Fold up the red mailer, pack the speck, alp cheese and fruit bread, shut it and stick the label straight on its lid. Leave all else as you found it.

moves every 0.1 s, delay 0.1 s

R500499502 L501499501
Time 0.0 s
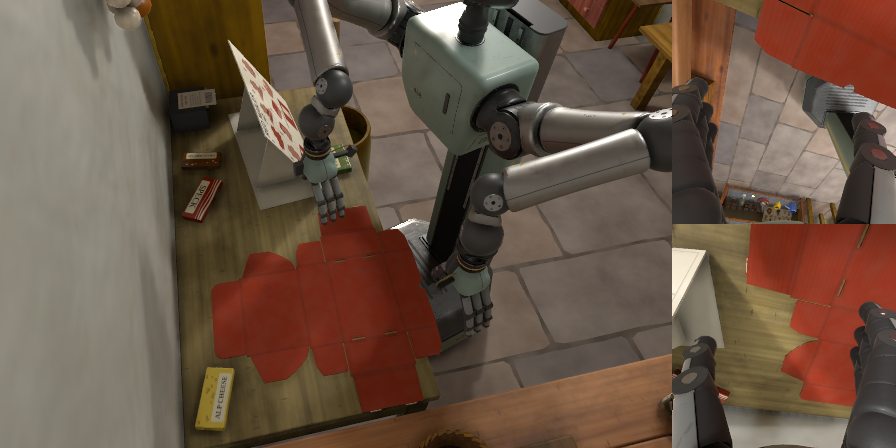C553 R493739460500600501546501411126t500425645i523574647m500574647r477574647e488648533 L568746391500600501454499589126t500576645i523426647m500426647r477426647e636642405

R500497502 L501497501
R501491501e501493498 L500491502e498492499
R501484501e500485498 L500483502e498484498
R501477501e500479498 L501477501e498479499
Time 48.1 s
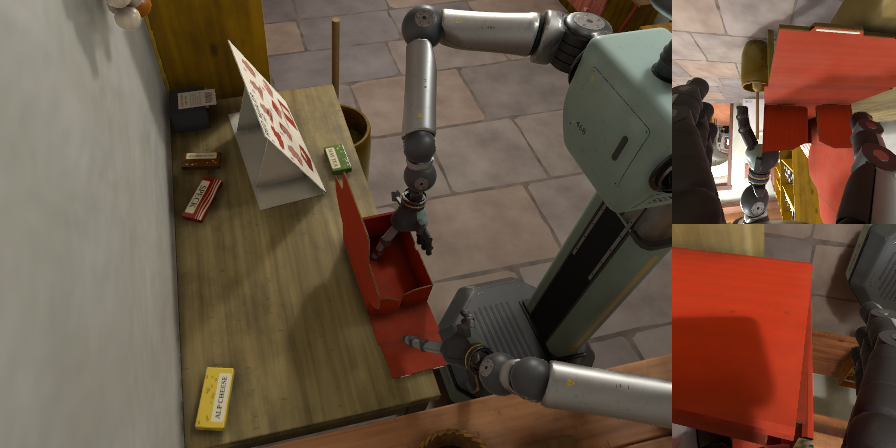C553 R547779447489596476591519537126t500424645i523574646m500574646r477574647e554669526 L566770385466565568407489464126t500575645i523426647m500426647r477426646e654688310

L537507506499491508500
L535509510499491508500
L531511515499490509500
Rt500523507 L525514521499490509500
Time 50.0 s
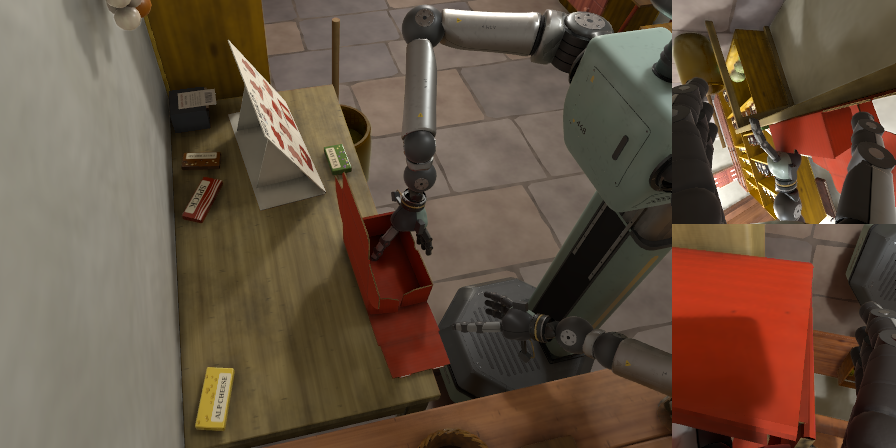C553 R546779447489596476591519537126t500424645i523574646m500574646r477574647e554669526 L589781401430553548430463439126t500575645i523426647m500426647r477426647e669697312

R505516505 L494523513499495503500
R505516506 L493527516499495504500
L490525513499495504500
L482517507
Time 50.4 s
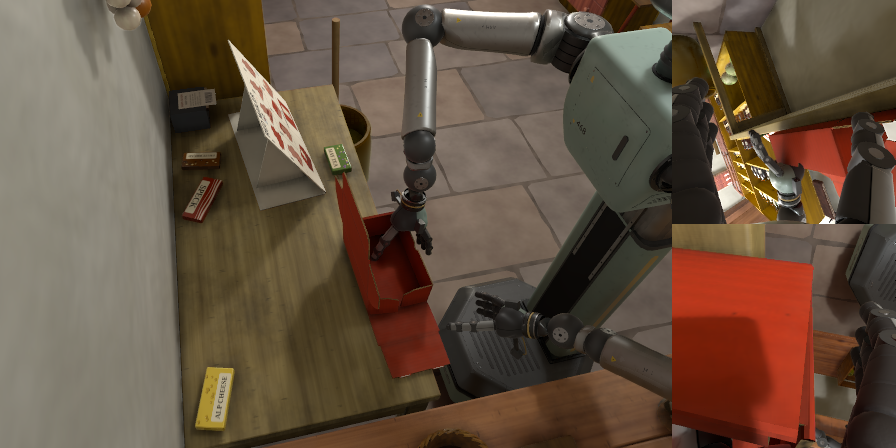C553 R546779447489596476591520537126t500424645i523574646m500574646r477574647e554669526 L585791406425550543436459435126t500575645i523426647m500426647r477426647e665711319

R506516506 L474507499499498501500
L470501494
Rt500524508 L471498493
L480489494
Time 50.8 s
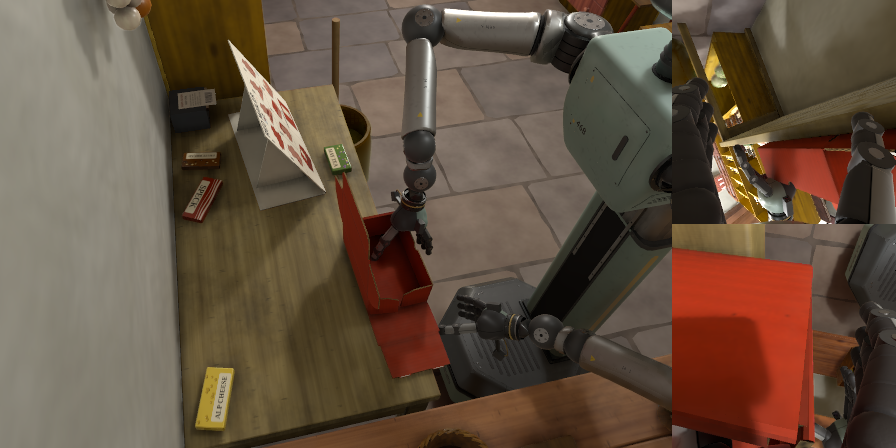C553 R547779447489596476591519537126t500424645i523574646m500574646r477574647e554669526 L574793405423549541438458434126t500575645i523426647m500426647r477426647e660714321

Rt500525508 L489479497
L496473501e498485491
L497470506t500501499
L496471512
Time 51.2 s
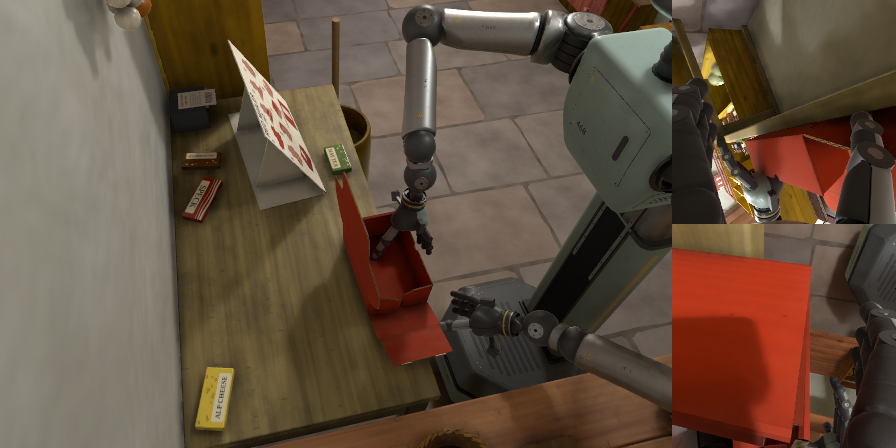C553 R547779447489596476591519537126t500423645i523574646m500574646r477574647e554669527 L571783405424549541437458434126t500574646i523426647m500426647r477426647e659708318

L495474517
Rt500525507 L495480521
L493483522500501500500t500503499
Rt500524507 L492483515498504496500
